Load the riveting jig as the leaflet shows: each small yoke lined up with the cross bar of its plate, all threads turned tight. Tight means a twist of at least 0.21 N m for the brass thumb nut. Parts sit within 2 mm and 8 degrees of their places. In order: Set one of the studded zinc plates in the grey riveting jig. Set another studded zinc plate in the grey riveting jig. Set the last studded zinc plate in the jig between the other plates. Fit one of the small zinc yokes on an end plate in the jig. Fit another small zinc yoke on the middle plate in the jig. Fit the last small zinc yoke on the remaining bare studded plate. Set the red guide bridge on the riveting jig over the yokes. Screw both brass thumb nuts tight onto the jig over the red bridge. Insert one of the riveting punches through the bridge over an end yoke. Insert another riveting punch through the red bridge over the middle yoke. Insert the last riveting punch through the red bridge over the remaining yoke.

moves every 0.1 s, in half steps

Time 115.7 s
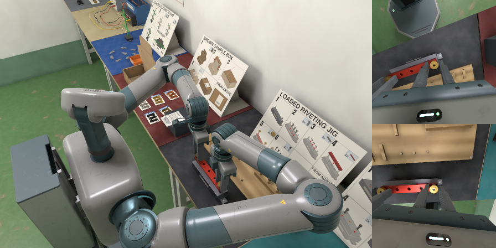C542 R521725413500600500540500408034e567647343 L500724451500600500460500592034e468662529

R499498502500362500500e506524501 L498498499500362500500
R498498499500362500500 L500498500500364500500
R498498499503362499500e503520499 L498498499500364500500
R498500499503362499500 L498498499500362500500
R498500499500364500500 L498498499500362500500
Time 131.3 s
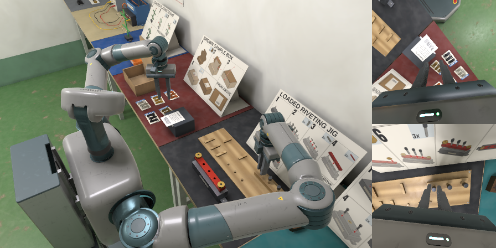C542 R565731435501600500522500402017e568656350 L461701525501600500400501507035e384662548

hold
R499498497502500501497
hold
R499498497500500500497
hold
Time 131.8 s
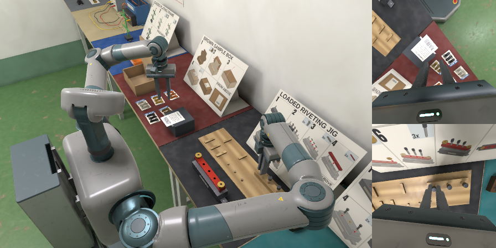C542 R565731435500600500522500402014e569656350 L461701525501600500400501507035e384662548

hold
hold
R499490497
R499480497
R498462499
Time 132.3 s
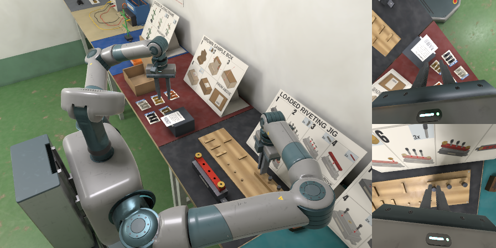C542 R565730435500600500522500402014e568655350 L461701525501600500400501507035e384662548

R494450499
R477444500
R451446504
R416454508
R383464512e488464532
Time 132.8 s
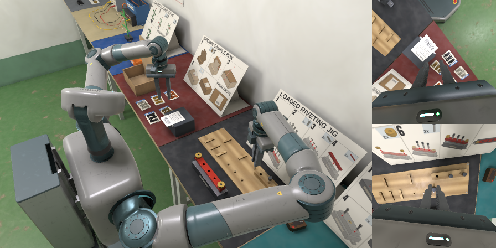C542 R558719436501600500522500402014e567648351 L461701525501600500400501507035e384662548

R361472515e485462545
R351474516
R346476515500500500500
R347478514
R357484513
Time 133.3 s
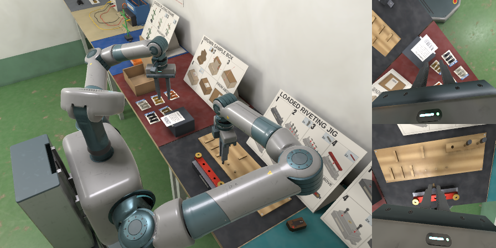C542 R522713440502600500522500402014e562640364 L461701525501600500400501507035e384662548

R373488510
R407494507
R440498504 L500496496
R469500500
hold
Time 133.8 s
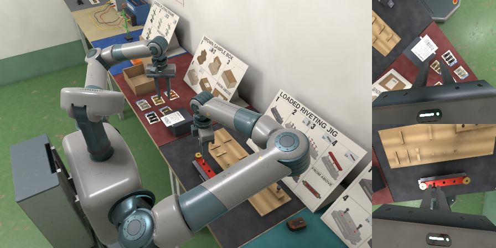C542 R506713442502600500522500402014e557636375 L461701525501600500400501507035e385661548

hold
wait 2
R501502498
R501506498
R501510498
R499510497
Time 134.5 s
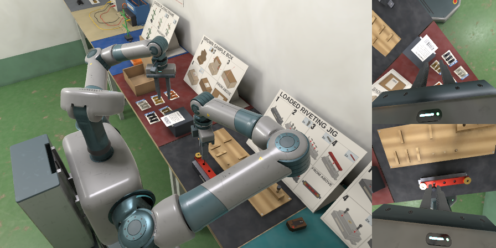C542 R506714442501600500522500402014e558637376 L461701525501600500400501507035e384661548

R498510496
R498508496
R499508497
R499510497
R499512497
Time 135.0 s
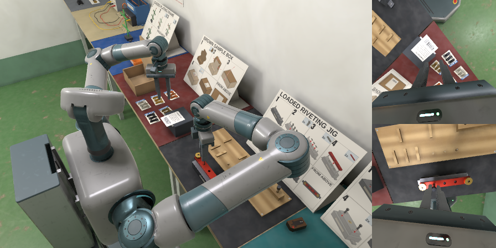C542 R506716441501600500522500402014e558638376 L461701525501600500400501507035e384661548

R501514498
R501514498
R499512497
hold
L499498497
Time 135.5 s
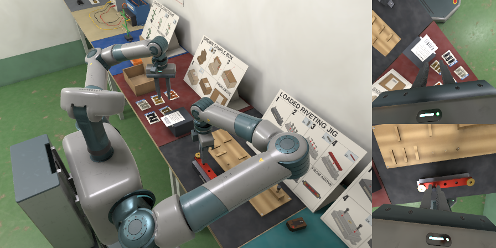C542 R506720441501600500522500402014e558640376 L461701525501600500400501507035e384661548

hold
hold
R500498500500500500516
hold
hold
hold
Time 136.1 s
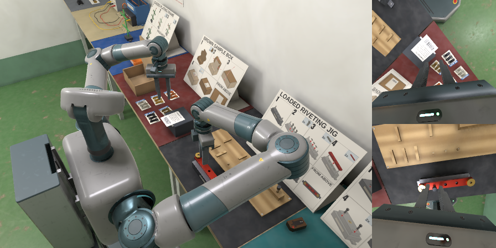C542 R506720442501600500522500402030e558640377 L461701525501600500400501507035e384661548

R498496496
R498488496
R506478494
R521470492
R547474484
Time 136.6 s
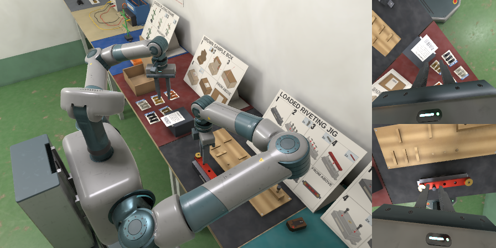C542 R506717442501600500522500403030e559638375 L461701525501600500400501507035e384661548

R578484474500498500500
R609498465e528516419
R630510461e530524406
R640518458
R642522457
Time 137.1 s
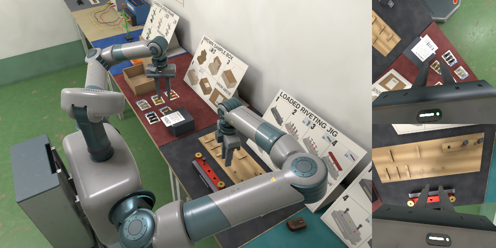C542 R531716435500600500523500403030e565642357 L461701525501600500400501507035e384662548

R643524455
R645524456500498500500
R639524459
R625526463
R597524470
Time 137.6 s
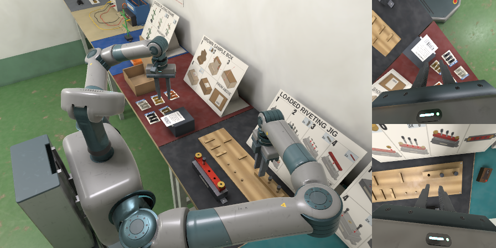C542 R560722427499600500524500403030e568651342 L461701525501600500400501507035e384662548

R564520478
R533514487
hold
hold
hold
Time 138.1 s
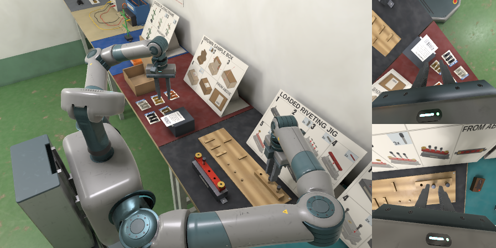C542 R571725424500600500524500403030e569653339 L461701525501600500400501507035e384662548

R500512500501500498497
R500524500
R498532499500500500497
R498530499500500500497
R498520499
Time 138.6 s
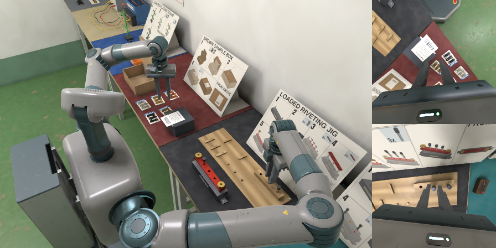C542 R571731424500600500524500403024e569656339 L461701525501600500400501507035e384662548

hold
hold
hold
R499498497500500500497
hold
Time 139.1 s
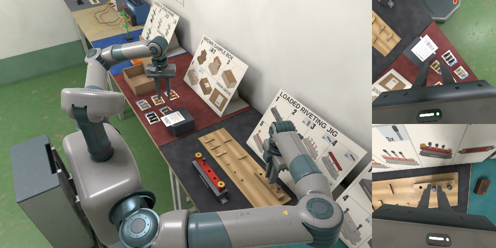C542 R571732424500600500524500403021e569657339 L461701525501600500400501507035e384662548

R499498497502500501497
hold
R499498497501500498497
hold
R498498499500500500497
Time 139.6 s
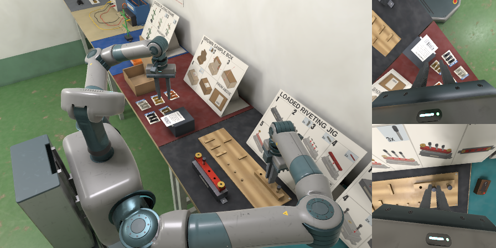C542 R571731424501600500524500403015e569657339 L461701525501600500400501507035e384662548

hold
hold
R499498497
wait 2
R499490497
R499480497
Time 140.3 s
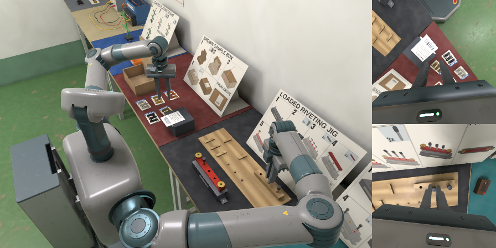C542 R571731424500600500524500403014e569657339 L461701525501600500400501507035e384662548

R499462497e496474502
R494448499
R476442502
R449446504
R412456510
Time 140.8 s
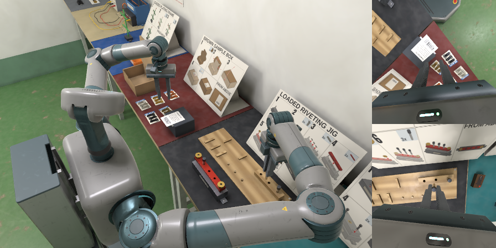C542 R566720425500600501524500403014e568650339 L461701525501600500400501507035e384662548

R381464515
R360472519
R350476520500500500500
R346478520
R345478517e482462573
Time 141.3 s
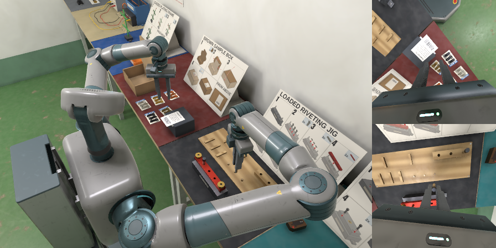C542 R538715429501600501524500403014e566643349 L461701525501600500400501507035e384662548

R355482516e478460575
R370486515
R405494511
R438500507
R469502500
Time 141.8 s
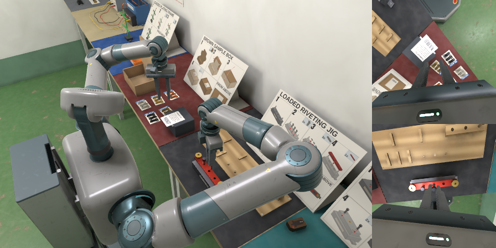C542 R511713432501600500524500403014e561636364 L461701525501600500400501507035e384662548

R488500497502500501500
hold
hold
hold
R500502500
R501506498501500503500
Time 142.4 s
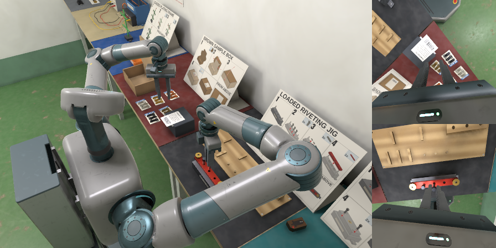C542 R511713432501600501524501403014e561636364 L461701525501600500400501507035e384662548

R501510498
R499510497
R499510497
R499508497
R499508497
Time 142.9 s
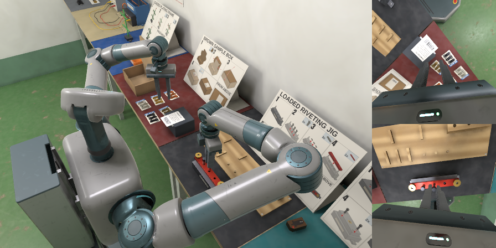C542 R511715432500600501524501403014e562638364 L461701525501600500400501507035e384662548

R499510497
R499512497
R498512499
R498512499
R498512499
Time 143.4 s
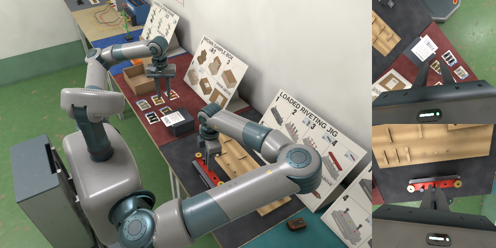C542 R511718432500600501524501403014e562639365 L461701525501600500400501507035e384662548

R498510499
hold
hold
hold
R501500498500500500516
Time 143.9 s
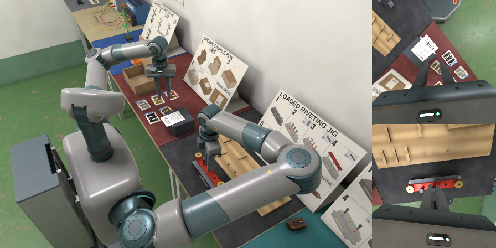C542 R511720432500600501524501403014e562640365 L461701525501600500400501507035e384662548

hold
hold
R499498497
hold
R498490496
R500482496
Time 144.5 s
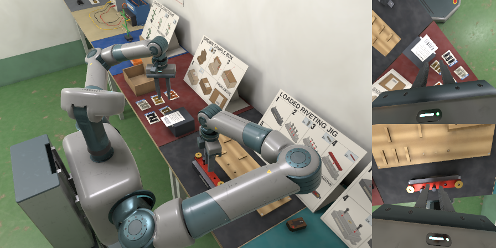C542 R511719432500600501524501403030e562640365 L461701525501600500400501507035e384662548

R513474494
R531470488
R564478478
R596488469
R622504459
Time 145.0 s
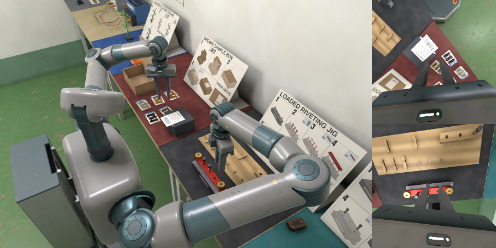C542 R521715430500600501524501403030e564640356 L461701525501600500400501507035e384662548

R639516455
R644522453e514532410
R645524452e510532417
R644524453499500497500
R644524453
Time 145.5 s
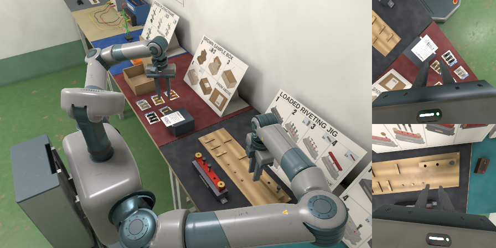C542 R556720419499600501524501403030e568648336 L461701525501600500400501507035e384662548

R632524458
R616526462
R582522472
R550518483
R523510493
